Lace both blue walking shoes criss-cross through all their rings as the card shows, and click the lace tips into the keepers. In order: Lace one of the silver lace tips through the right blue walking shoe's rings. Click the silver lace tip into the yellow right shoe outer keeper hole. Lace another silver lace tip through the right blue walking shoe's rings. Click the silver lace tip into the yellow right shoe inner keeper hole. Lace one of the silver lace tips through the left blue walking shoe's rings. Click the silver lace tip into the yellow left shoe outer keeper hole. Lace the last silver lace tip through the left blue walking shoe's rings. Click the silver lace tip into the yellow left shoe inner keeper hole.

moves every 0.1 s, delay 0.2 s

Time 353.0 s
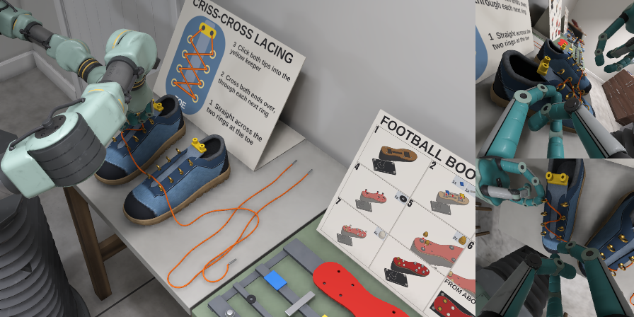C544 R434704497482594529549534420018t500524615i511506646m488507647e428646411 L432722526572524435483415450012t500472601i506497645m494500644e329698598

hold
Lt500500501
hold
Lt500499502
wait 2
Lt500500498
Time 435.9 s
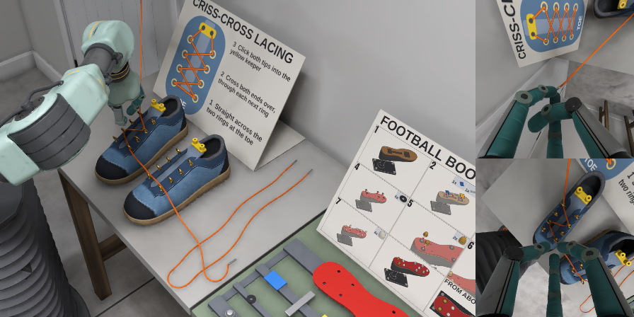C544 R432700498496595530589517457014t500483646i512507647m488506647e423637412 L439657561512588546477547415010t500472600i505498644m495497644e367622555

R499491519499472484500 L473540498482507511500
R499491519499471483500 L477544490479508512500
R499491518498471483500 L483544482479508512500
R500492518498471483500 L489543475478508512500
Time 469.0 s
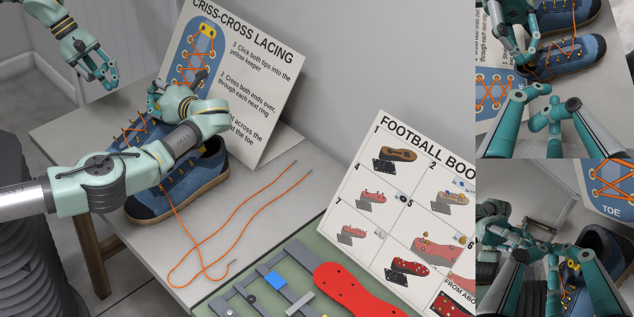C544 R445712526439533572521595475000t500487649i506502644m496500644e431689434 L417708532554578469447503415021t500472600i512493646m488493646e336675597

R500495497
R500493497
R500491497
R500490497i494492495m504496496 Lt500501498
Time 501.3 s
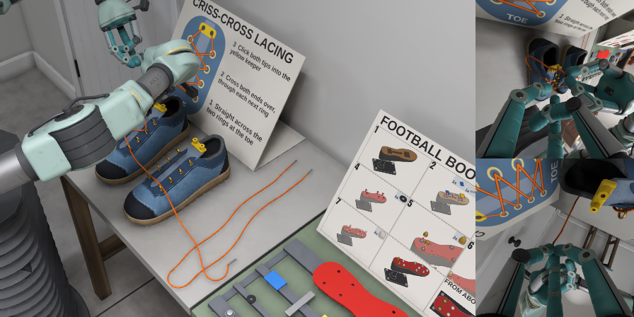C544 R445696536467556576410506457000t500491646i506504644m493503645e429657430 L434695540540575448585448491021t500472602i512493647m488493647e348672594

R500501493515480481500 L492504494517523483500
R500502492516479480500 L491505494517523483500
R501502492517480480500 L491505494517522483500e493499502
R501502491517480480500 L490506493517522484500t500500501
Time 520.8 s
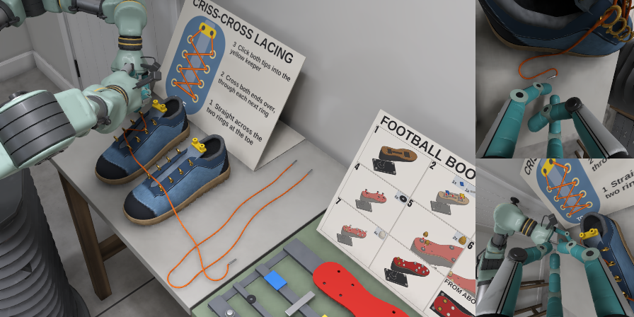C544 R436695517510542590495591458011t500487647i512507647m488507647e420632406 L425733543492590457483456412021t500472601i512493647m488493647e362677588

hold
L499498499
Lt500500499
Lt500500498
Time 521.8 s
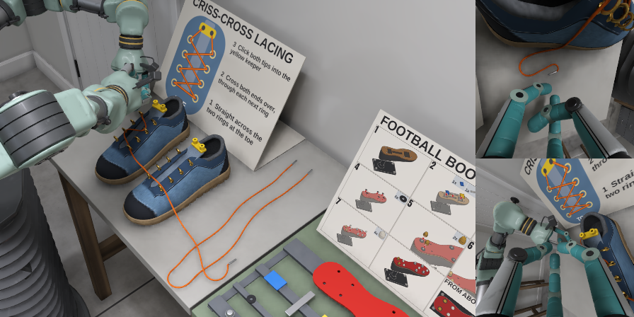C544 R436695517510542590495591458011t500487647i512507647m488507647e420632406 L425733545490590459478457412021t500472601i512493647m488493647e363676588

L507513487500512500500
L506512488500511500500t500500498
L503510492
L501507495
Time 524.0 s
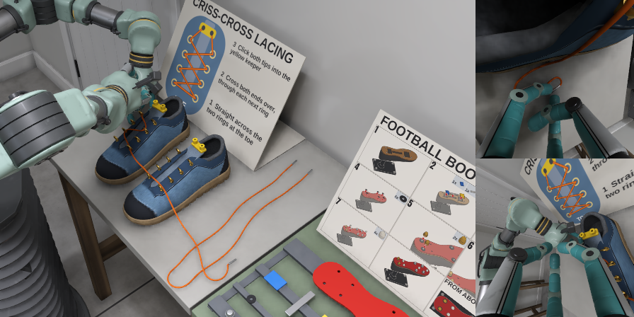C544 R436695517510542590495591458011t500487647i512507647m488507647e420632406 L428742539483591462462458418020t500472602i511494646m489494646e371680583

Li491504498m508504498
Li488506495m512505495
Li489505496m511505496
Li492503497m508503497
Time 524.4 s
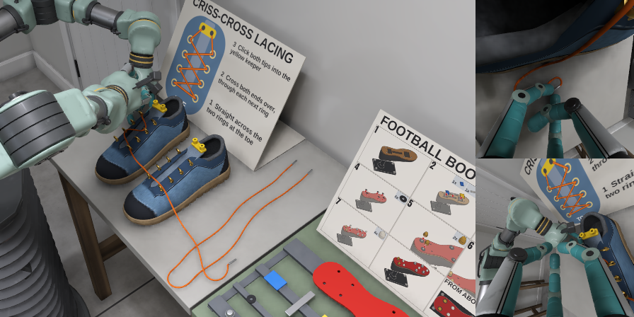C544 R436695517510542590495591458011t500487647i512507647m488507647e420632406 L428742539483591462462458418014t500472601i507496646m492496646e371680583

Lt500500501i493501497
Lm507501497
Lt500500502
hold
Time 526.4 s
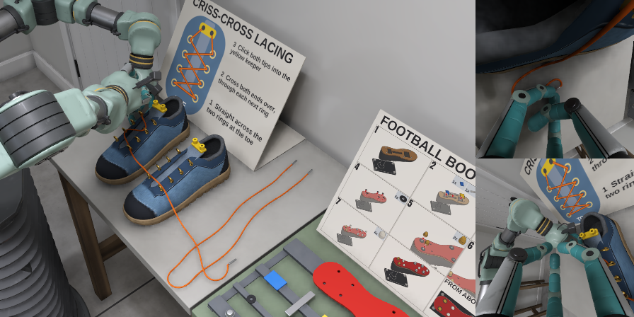C544 R436695517510542590495591458011t500487647i512507647m488507647e420632406 L428742539482591462462458418012t500472601i506497644m495497644e371680583

Lt500500501i488505495m512505495
Li487503492m515503492
Lt500500502i488499493m515500491
hold
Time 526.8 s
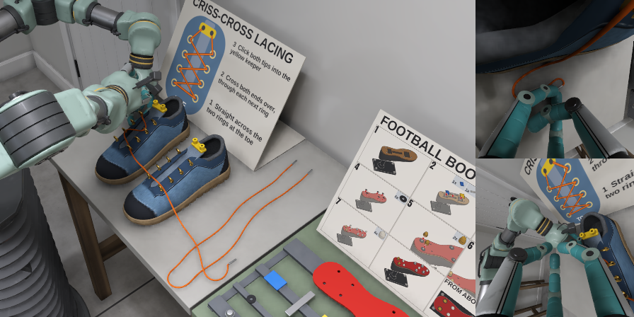C544 R436695517510542590495591458011t500487647i512507647m488507647e420632406 L428742539482591462462458418010t500472600i504501645m495501645e371680583

L499498499
L499496499
L499492499
L499487499500499500500
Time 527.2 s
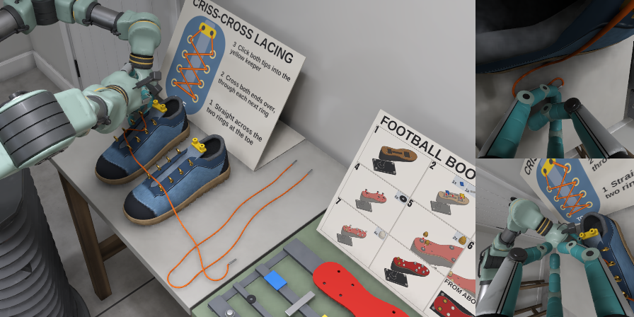C544 R436695517510542590495591458011t500487647i512507647m488507647e420632406 L428742539482591462462458418009t500472603i505500645m495500645e371680583

L500480500499499500500
L500473502498498499500
L500466503496497499500
L500461504494495498500
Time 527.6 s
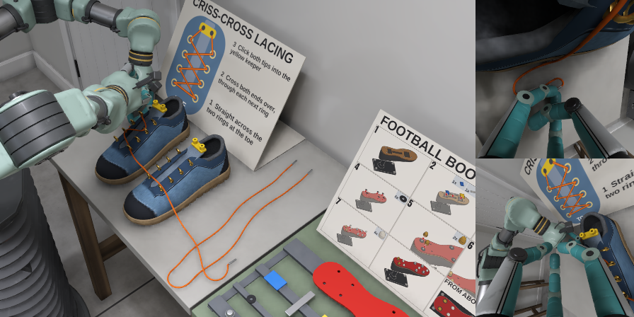C544 R436695517510542590495591458011t500487647i512507647m488507647e420632406 L428739539482591461463458418009t500471603i505500645m495500645e371678583

L501458503492493498500
L503457502490492498500
R499499499 L505456500488491498500
R499499500 L506457499487490497500
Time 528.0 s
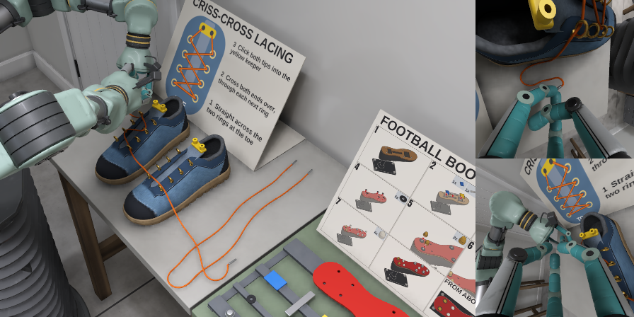C544 R436695517510542590495591458011t500487647i512507647m488507647e420632406 L428728541486588455466453418009t500472603i505500645m495500645e368674584

R500500502 L508459497486489497500
R499501504 L509463494486489497500
R499502505 L509468491486489498500
R499502505 L510473488486490498500
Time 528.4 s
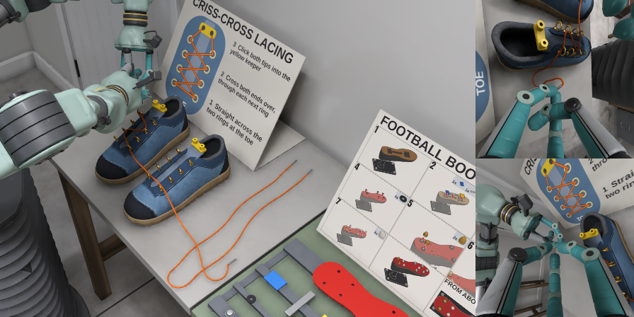C544 R436696518510542590495591458011t500487647i512507647m488507647e421632406 L431713540494581442473443423009t500472603i505500645m495500645e365672586

L510477487486491498500
R499500501 L510481486487492498500
R499499500 L508484488490493498500
L506488491493495499500
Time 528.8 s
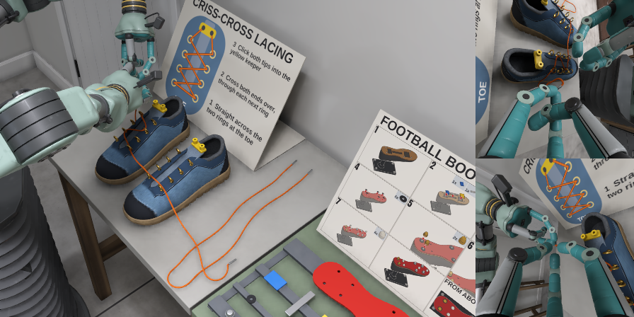C544 R436696519510542590495591458011t500487647i512507647m488507647e421632408 L434705537503572431480433429009t500471603i505500645m495500645e363674587

L503492494495497499500
hold
hold
hold
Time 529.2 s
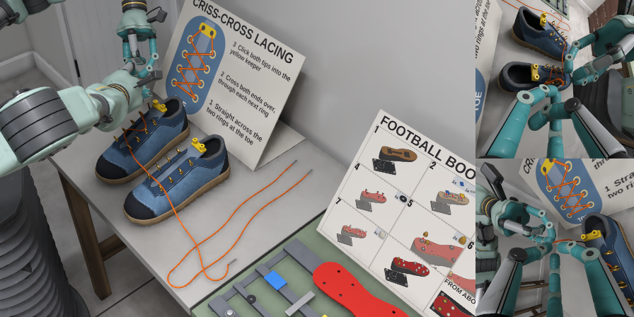C544 R436697520510542590495591458011t500487647i512507647m488507647e421632409 L437700534509564423484425436009t500472603i505500645m495500645e363676588

hold
hold
hold
hold
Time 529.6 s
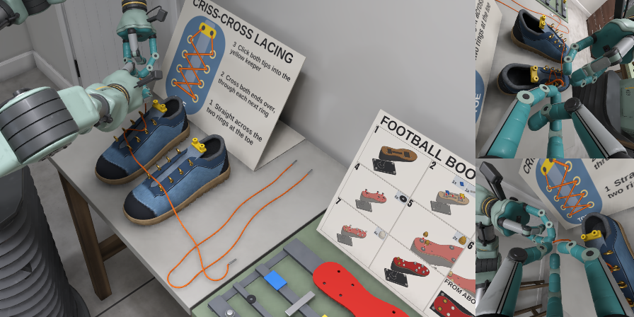C544 R436697520510542590495591458011t500487647i512507647m488507647e421632409 L437699534510563423484424437009t500471603i505500645m495500645e363676588

hold
hold
hold
hold
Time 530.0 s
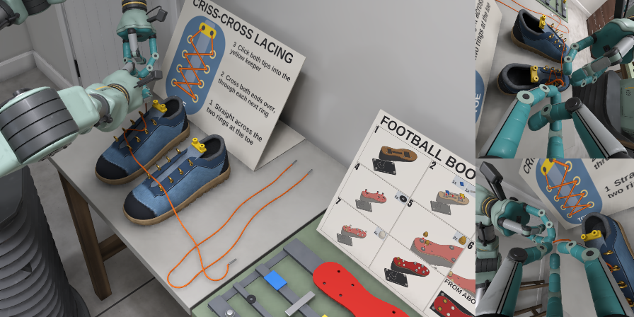C544 R436697520510542590495591458011t500487647i512507647m488507647e421632409 L437699534510563423484424437009t500471603i505500645m495500645e363676588

R499499499499498496500
R499498500498496492500
R499498501498493487500
R499498501497491483500
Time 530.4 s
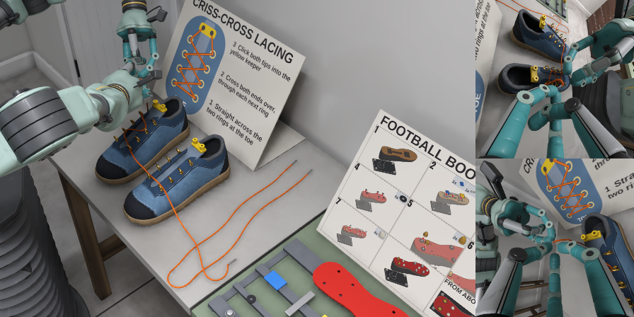C544 R436697520510542590496591458011t500487647i512507647m488507647e421632409 L437699534510563423484424437009t500472603i505500645m495500645e363676588

R499499501497489480500
R500498501496489478500
R499498501496489478500
R499498502496489478500
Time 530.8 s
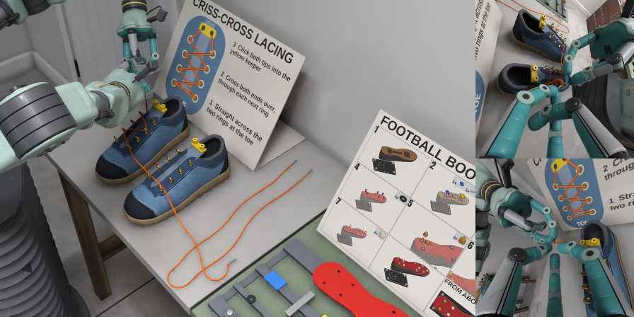C544 R436697521509544589519587455011t500487647i512507647m488507647e420631410 L437699534510563423484424437009t500471603i505500645m495500645e363676588

R499499502496489478500
R499499501496489478500
R499499501496489478500
R499499501496488478500
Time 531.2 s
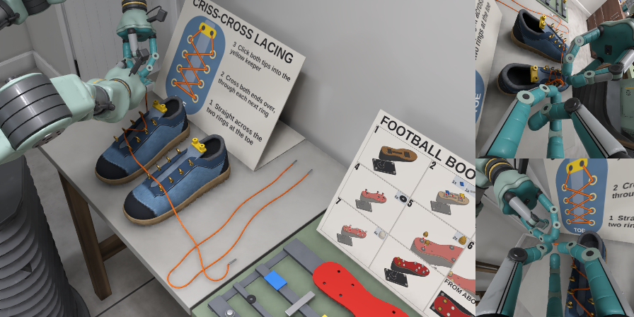C544 R437697522509546588546577455011t500487647i512507647m488507647e418629412 L437699534510563423484424437009t500472603i505500645m495500645e363676588

R499498501496488478500
R499499501496489478500
R499499501496489478500
R498499502496489479500
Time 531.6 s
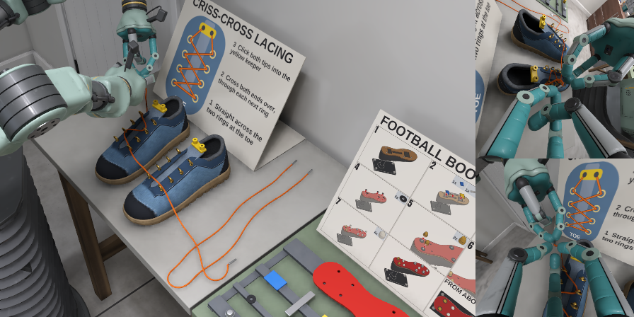C544 R437697522509548587566562459011t500487647i512507647m488507647e416627415 L437699534510563423484424437009t500471603i505500645m495500645e363676588

R499499503497490482500
R499501503497492485500
R500502504
R499503506
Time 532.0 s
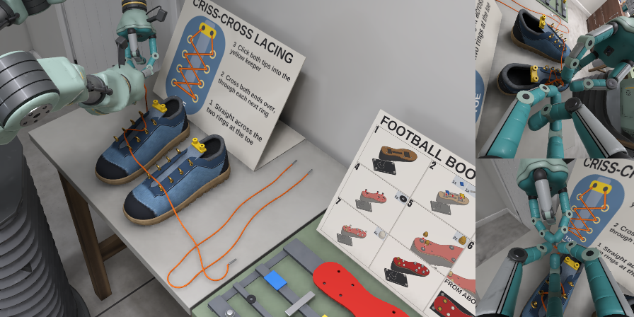C544 R437697523510550586584542466011t500487647i512507647m488507647e413624418 L437699534510563423484424437009t500472603i505500645m495500645e363676588

R499503506
R499503506
R500502504
R499501503
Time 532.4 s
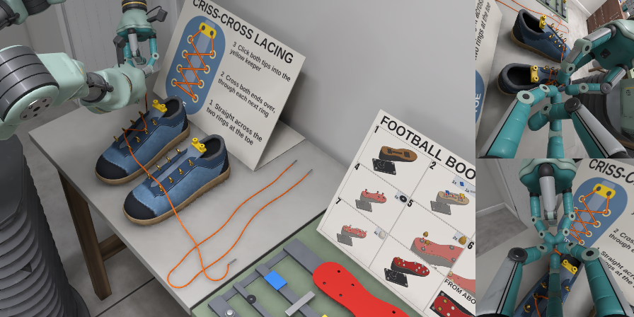C544 R437698526511550586588535469011t500487647i512507647m488507647e412624422 L437699534510563423484424437009t500471603i505500645m495500645e363676588

hold
hold
hold
hold
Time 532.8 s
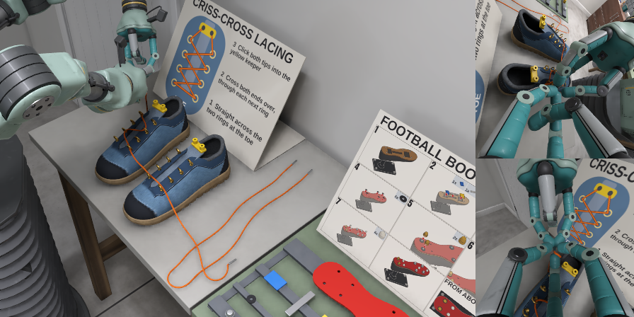C544 R437699527510550586588535469011t500487647i512507647m488507647e413625423 L437699534510563423484424437009t500471603i505500645m495500645e363676588

R499500499
hold
hold
R498500498
Rt500507499i494496499m506496499
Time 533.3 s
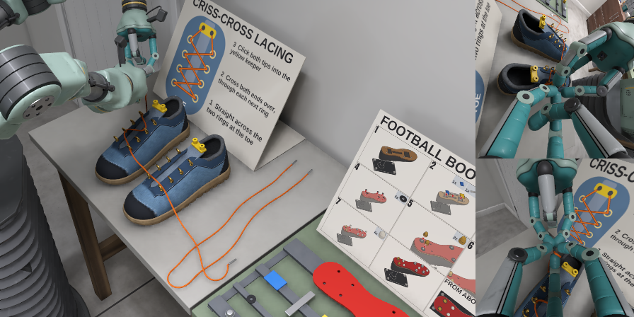C544 R437699527511550586588535469011t500487647i512507647m488507647e413625424 L437699534510563423484424437009t500472603i505500645m495500645e363676588

hold
hold
Rt500505498i495497499
Rt500507496i493496497m504498498
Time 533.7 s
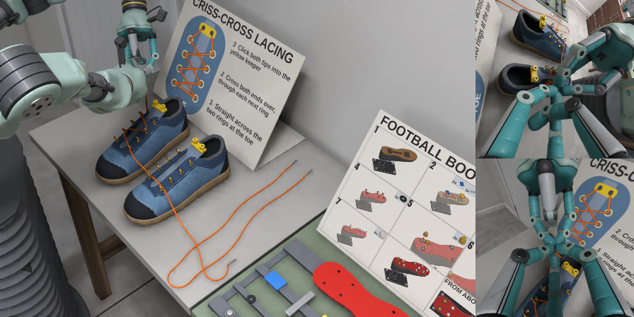C544 R437699527511550586588535469005t500490647i509505646m491505647e412625424 L437699534510563423484424437009t500471603i505500645m495500645e363676588

Rt500509495i491495496m506497497
Rt500510493i489494493m508496495
Rt500511493i488492492m510495494
Rt500512492i488492491m511495492
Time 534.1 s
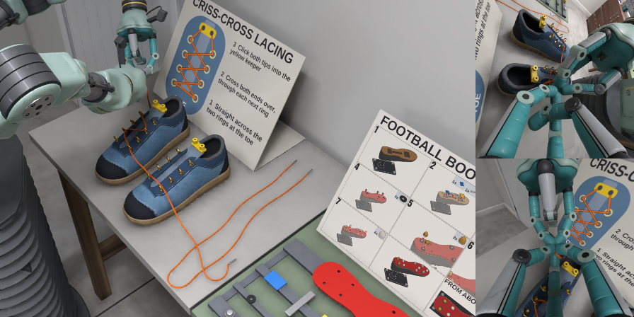C544 R437699527511550586588535469001t500492647i507505647m493504647e412625424 L437699534510563423484424437009t500472603i505499645m495499645e363676588

hold
hold
hold
hold
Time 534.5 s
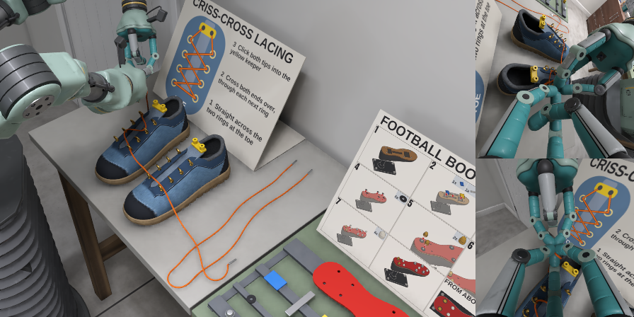C544 R437699527511550586588535469000t500493646i507505646m493504646e412625424 L437699533510563423484424437010t500471603i505499645m495499645e363676588

hold
hold
hold
hold
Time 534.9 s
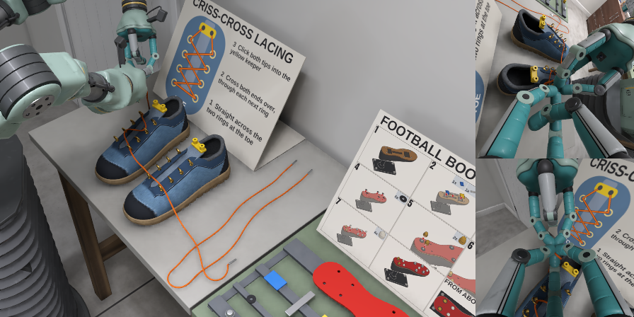C544 R437699527511550586588535469000t500493645i507505646m493504645e412625424 L437699533510563423484424437010t500471603i505499645m495499645e363676588

Rt500504499i496497498m505497498
Rt500506498i493495496m507496497
Rt500509497i490493494m510494495
Rt500512495i487490491m513493493
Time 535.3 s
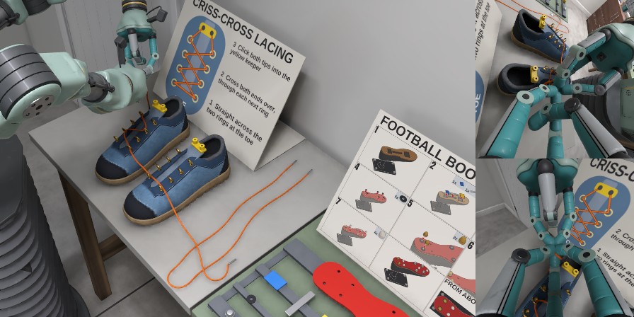C544 R437699527511550586588535469000t500493646i507505646m493504645e412625424 L437699533510563423484424437009t500472603i505499645m495499645e363676588

Rt500513494m514492492
Rt500514491i485490489m515492490
hold
hold
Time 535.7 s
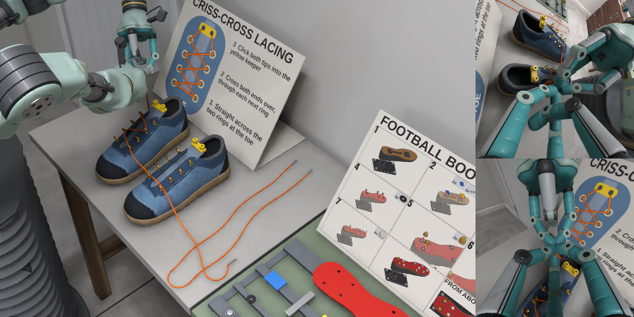C544 R437699527510550586588535469000t500493647i508504646m494504646e412625424 L437699534510563423484424437010t500471603i505499645m495499645e363676588

hold
Li508496502m492496502
Lt500500498i509495501m491495501
Lt500501497i508495500m492495500
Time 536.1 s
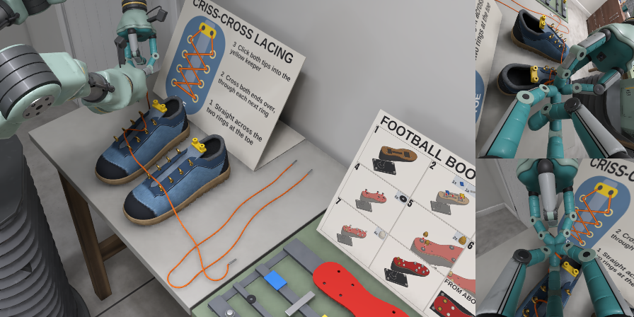C544 R437699527510550586588535469000t500493646i508504646m494503646e413625424 L437699534510563423484424437009t500472603i505499645m495499645e363676588

Li506496501m494496501
Li501498501m499498501
Li499499501
Lt500500501
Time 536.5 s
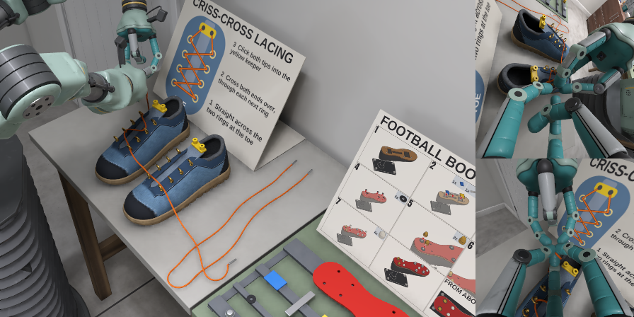C544 R437699527511550586588535469000t500493646i508504646m494503646e413625424 L437699534510563423484424437022t500472600i514494646m487494646e363676588

Lt500499502m501500500
Lt500499502
hold
Lt500500501
hold
Lt500500498
hold
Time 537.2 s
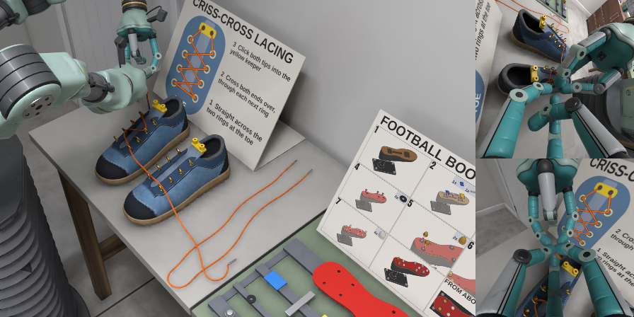C544 R437699527511550586588535469000t500494646i508505646m494503646e412625424 L437699534510563423484424437021t500472602i512493646m488493646e363676588

B500500505
B500500519
Lt500500501 B500500536
R498499500500500499500 B500500547
Lt500500502 B500500547
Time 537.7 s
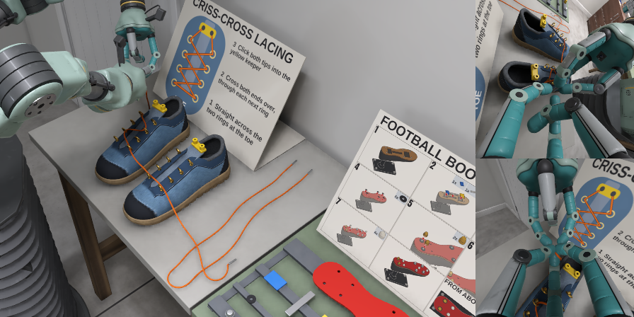C544 R436699529509550586589535471000t500494646i508505646m494503646e413625426 L436699536511563423485424436021t500472600i512493646m488493646e360676589

B500500537
Rt500503498i493496497m504499498 B500500519
Rt500505497i490493495m505498496 Lt500500498
Rt500508495i487491493m507497494
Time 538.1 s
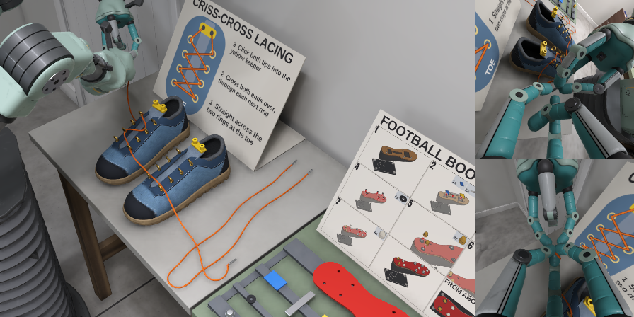C544 R425699544498550586592534482000t500494646i508505646m494503646e415625438 L424699550522562425494424435021t500472602i512493646m488493646e342676592

Rt500510493i487491491m509496493 L500499498
Rt500512492i486490489m512495492
Rt500514491i486489489m515494491
Lt500500501
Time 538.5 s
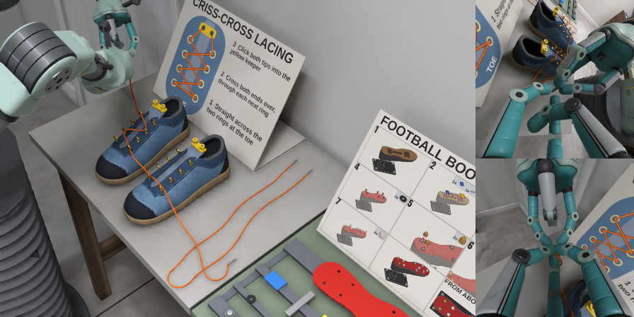C544 R424699544497550586592535483000t500492646i507504646m493503645e416625439 L423699550522563425494424435021t500472600i512493646m488493646e341676592

Lt500500502
hold
hold
hold
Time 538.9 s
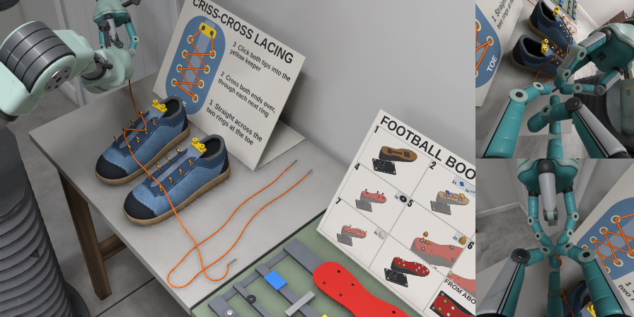C544 R424699544497550586592534483000t500493645i507504645m494503644e415625439 L423699551522563425494424435022t500471601i512493646m488493646e341676592

Lt500500498
Lt500501498
hold
hold
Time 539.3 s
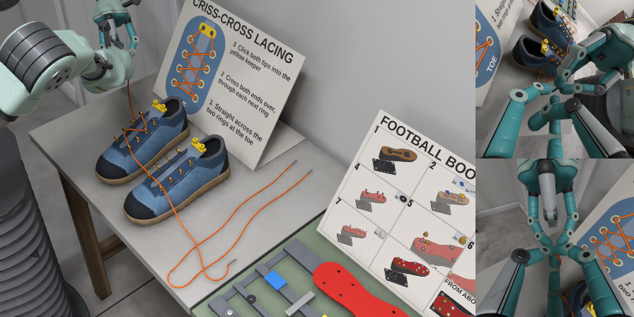C544 R424699544497550586592534483000t500493645i507504645m494503644e416625439 L423699551522563425494424435021t500472602i512493646m488493646e341676592

hold
Lt500499501
hold
Lt500499502
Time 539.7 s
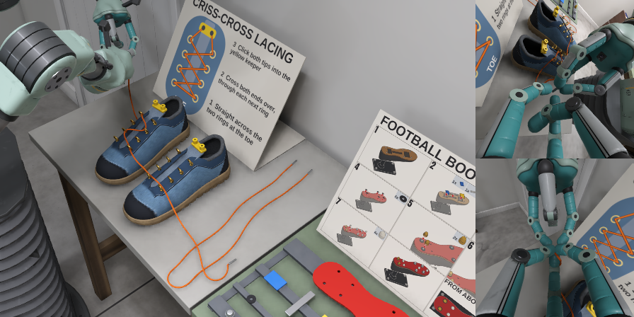C544 R424699544497550586592534483000t500493645i507505645m494503644e416625439 L423699551522563425494424435021t500473600i512493646m488493646e341676592

L499499501
L498499505t500500501
R499498498500501501500 L495498510500500498500t500501498
R500498496499502501500 L492498514501499496500
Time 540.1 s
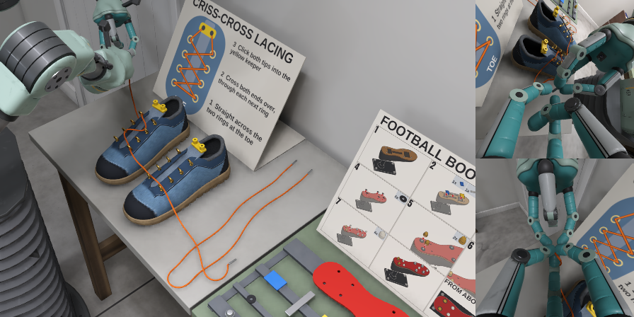C544 R424699544497550586592534483000t500493645i507505645m494503644e416625439 L423699551522563425494424435022t500471602i512493646m488493646e341676592

R502497493496506504500 L486497513501499492500
R503496489493509506500 L481496509502498488500
R505494487491513509500 L480495505502498487500
R506494485490516510500 L483495502502498488500t500500501
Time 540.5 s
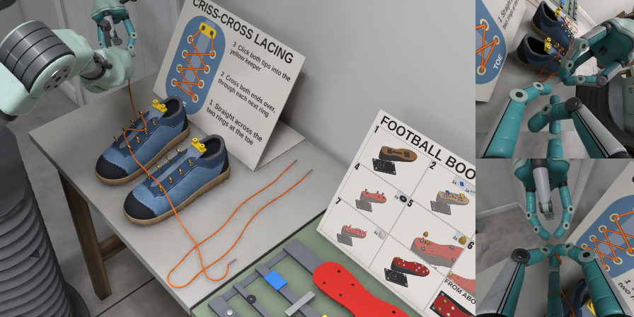C544 R425699543498551586591536480000t500493645i507505645m494503644e415624438 L421699555525562426492425435021t500472600i512493646m488493646e338677594

R507495485490518511500 L489497499502499492500
R507496486490519511500 L494499496501499495500t500499502
R506497487491519511500 L496502488501499494500
R506497488492520511500 L496506479502499491500
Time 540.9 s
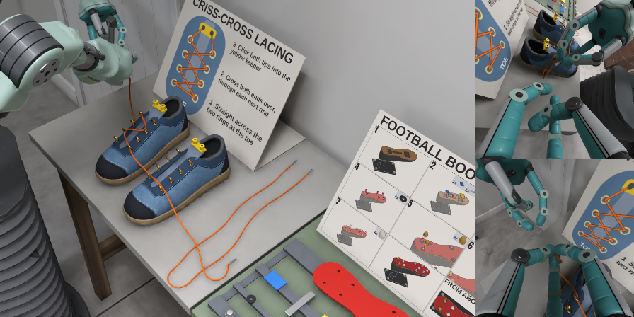C544 R427698539506560579582542462000t500493645i507505645m494503644e412620436 L416698557535560428483428433021t500472601i512493646m488493646e327679596

R505498489492520511500 L495512467504498486500t500500498
R505498490493521510500 L493517457505497482500t500501498
R506498491494521510500 L492520450506496480500
R506499491494522509500 L492521447506496480500
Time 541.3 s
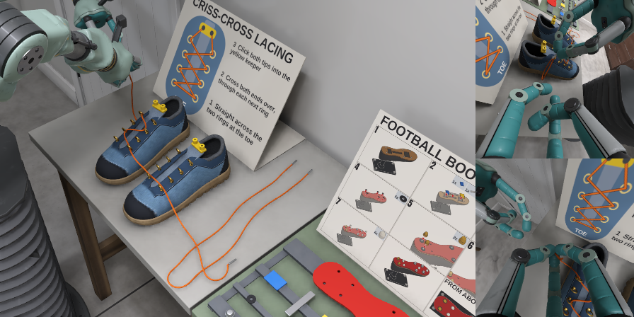C544 R430698535514569571565547440000t500493645i507505645m494503644e406616437 L415701552541558429477431431022t500471602i512493646m488493646e322682597

R506499492495522510500 L493519450506496481500
R506500492495522510500 L493516454505496483500t500500501
R506500493496522510500 L494510466504497487500
R505501494496522509500 L496505477502499492500t500499501
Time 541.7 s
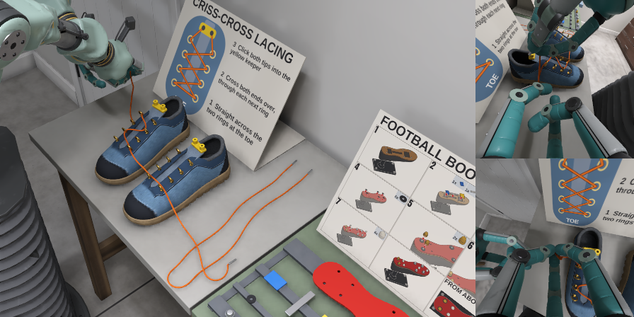C544 R432698533521575562546549425000t500493645i507505645m494503644e399613441 L413707538555553435468442425021t500472600i512493646m488493646e315687598

R505501495496522509500e492502514 L498501487t500499501e502499500
R505501495496522509500e498505511
R505501496497522509500e504507508 Lt500500498
R506502495497522509500e507509508 Lt500501498
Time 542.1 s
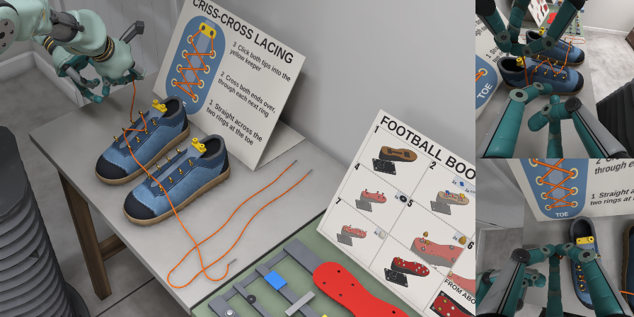C544 R434699530528582551516548414000t500493645i507505645m494503644e395612445 L412711527564547439462450422021t500472602i512493646m488493646e314688598

R506501496497522509500e510510507
R505501496497522509500e513512507
R505501497497522509500e515514507 Lt500500501
R506502497497522509500e517516506
